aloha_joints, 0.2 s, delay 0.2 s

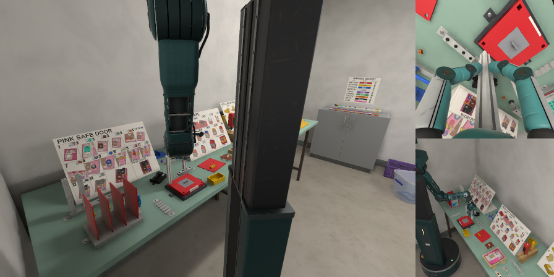R joints 82 16 88 -26 -74 -138, 96 -442 134, 1 1 -100, 55 84 1, 13, tips 0 -13 152, 13 8 152, -14 8 152. Torso joints 822. Base. Camera 59 439 559, -9 -93 -35, -100 9 1
[1.433, 0.274, 1.539, -0.447, -1.291, -2.414, 0.09, 0.000, -0.013, 0.152, 0.013, 0.008, 0.152, -0.014, 0.008, 0.152, 0.822, 0.000, 0.000, 0.000]

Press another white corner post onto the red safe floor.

[1.468, 0.262, 1.487, -0.444, -1.214, -2.416, 0.00, 0.000, -0.002, 0.146, -0.004, 0.000, 0.142, 0.003, -0.002, 0.142, 0.822, 0.000, 0.000, 0.000]
